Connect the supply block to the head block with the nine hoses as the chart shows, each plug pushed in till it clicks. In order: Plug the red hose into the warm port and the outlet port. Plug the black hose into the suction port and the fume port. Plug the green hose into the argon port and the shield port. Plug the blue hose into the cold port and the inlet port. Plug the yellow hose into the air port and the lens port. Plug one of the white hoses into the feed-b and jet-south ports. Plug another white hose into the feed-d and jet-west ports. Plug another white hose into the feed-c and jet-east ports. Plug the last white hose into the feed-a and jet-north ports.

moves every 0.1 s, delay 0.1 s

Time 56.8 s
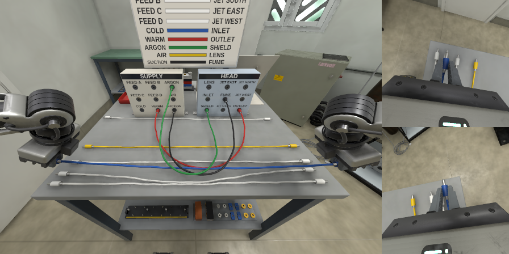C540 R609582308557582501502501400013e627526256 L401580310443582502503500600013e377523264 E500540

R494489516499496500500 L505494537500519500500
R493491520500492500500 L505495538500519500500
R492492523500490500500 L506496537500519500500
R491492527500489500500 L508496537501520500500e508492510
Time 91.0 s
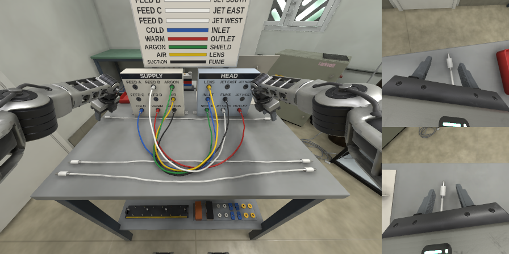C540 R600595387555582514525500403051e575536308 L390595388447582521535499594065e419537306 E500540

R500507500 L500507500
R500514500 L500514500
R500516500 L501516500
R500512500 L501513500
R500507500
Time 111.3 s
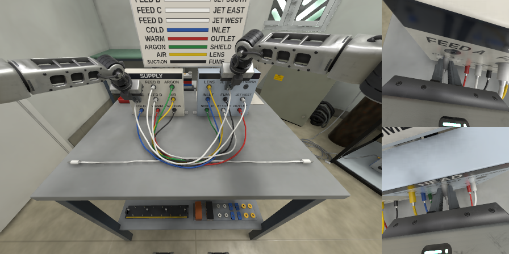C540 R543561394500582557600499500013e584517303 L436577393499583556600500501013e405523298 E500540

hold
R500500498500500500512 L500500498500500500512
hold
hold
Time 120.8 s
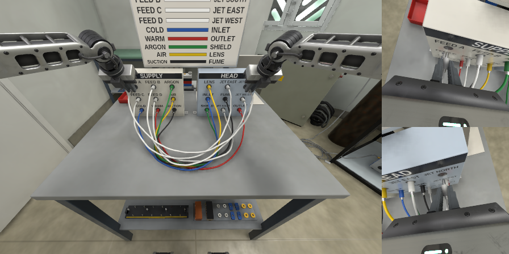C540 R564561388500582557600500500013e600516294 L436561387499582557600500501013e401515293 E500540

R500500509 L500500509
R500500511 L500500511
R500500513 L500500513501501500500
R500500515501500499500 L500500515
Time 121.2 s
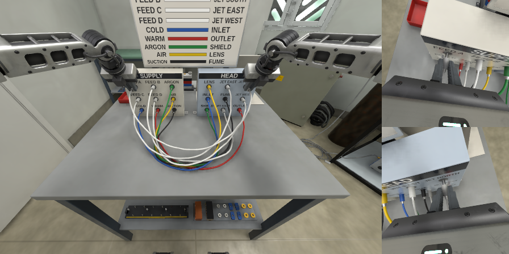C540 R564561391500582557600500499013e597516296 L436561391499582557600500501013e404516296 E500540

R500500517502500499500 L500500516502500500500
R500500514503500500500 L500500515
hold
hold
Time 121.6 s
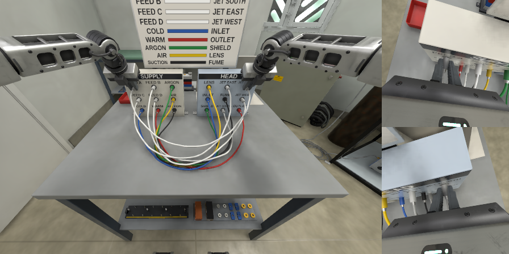C539 R564561395501582557600500499013e593517299 L436561394499583556600500501013e407517299 E500540

hold
R500500503501500500500 L500500504502500500500
R500500498 L500500499500500500500
R500500497500500500500 L500500498
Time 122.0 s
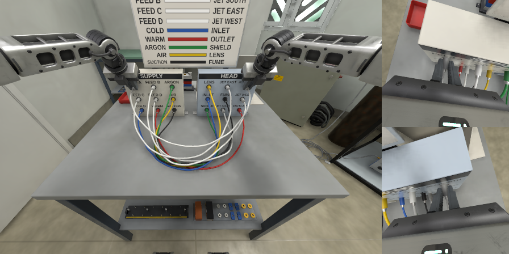C540 R564561394501582557600500499013e594517298 L436561394499583556600501501013e407517298 E500540

L500500498
hold
hold
R500500498500500500512 L500500498499500500512
hold
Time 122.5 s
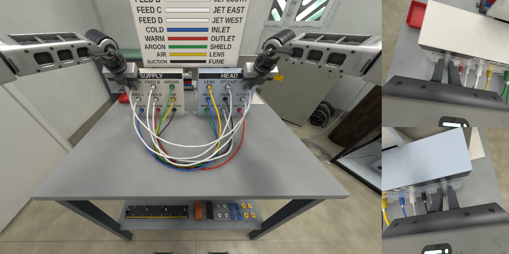C540 R564561394501582557600500499013e595517297 L436561393499583556600501501013e406517297 E500540

L500499499500500500500
hold
hold
hold
R500494492 L500494492
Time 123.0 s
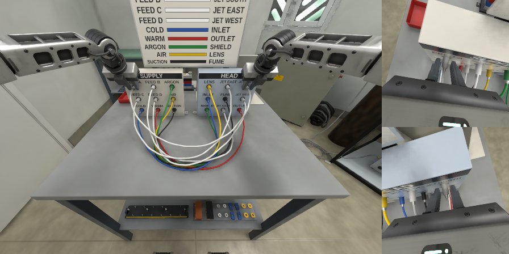C540 R564561394501582557600500500025e595517297 L436561393499583556600501501025e406516297 E500540

R500487483e511488489 L500488483
R501480472 L499480473
R502477465499501500500 L498477466500499500500
R505479461499506500500 L495478461500494500500
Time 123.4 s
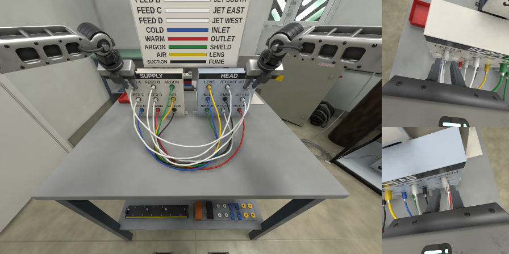C540 R564556387501582557600500500025e600513293 L436557386499583556600501501025e401514293 E500540

R508481459500511500500 L493481458500488500500e481485475
R512484459500514500500 L489484458500485500500
R515486460500515500500 L485486459500484500500
R516488464500514500500 L484488463500486500500
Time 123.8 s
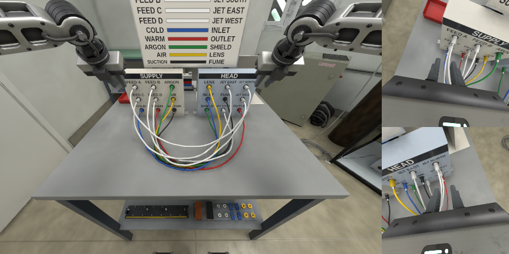C540 R567548370508582557599500486025e608508283 L433548369491582556599500515025e393508282 E500540

R515490469500512500500 L486490469500488500500
R511493478500509500500 L490493478500491500500
R507496486499506500500 L493496486500494500500
R503498493499503500500 L496498493
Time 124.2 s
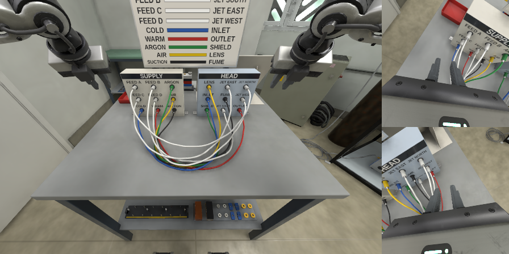C540 R573544357518581555595500469025e614507275 L428544356482582555595500532025e387507275 E500540

hold
L500500499500499500500
R501500500
hold
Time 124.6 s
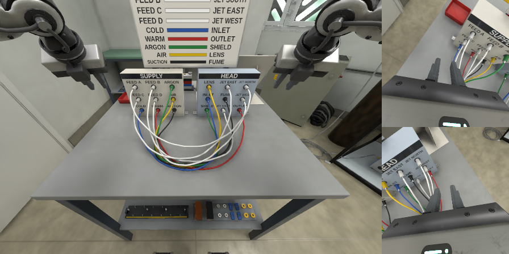C540 R574543355519582554594500467025e614507274 L427543354480582554594500535025e387507274 E500540

hold
hold
hold
hold
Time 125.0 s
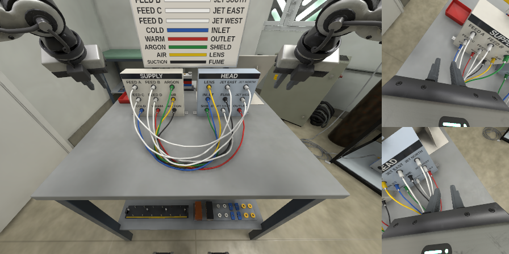C540 R574543355519582554594500467025e614507274 L427543354480582554594500535025e387507274 E500540

hold
hold
hold
hold
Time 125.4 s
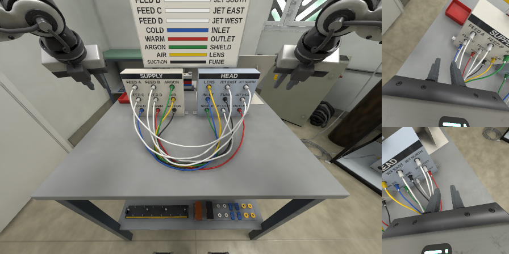C540 R574543355519582554594500467025e614507274 L427543354480582554594500535025e387507274 E500540

done
